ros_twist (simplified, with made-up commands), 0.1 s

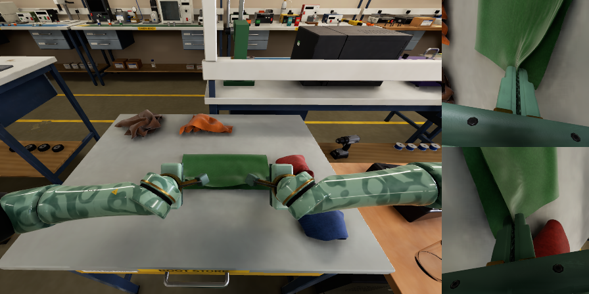R 512 -155 828, 69 0 -73, 73 0 69, 2. L 514 125 833, 70 0 -71, -71 1 -70, 2. Base. Head 0 43. Camera 197 0 1269, 73 0 -68, 0 -100 0

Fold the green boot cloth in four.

right_twist: {linear: {x: -0.005, y: 0.001, z: -0.002}, angular: {x: 0.00, y: -0.07, z: 0.00}}
right_gripper: {position: 0.020}
left_twist: {linear: {x: -0.006, y: 0.000, z: 0.002}, angular: {x: 0.00, y: 0.00, z: 0.00}}
left_gripper: {position: 0.020}
cmd_vel: {linear: {x: 0.000, y: 0.000}, angular: {z: 0.00}}
head: {pan: 0.00, tilt: 0.00}
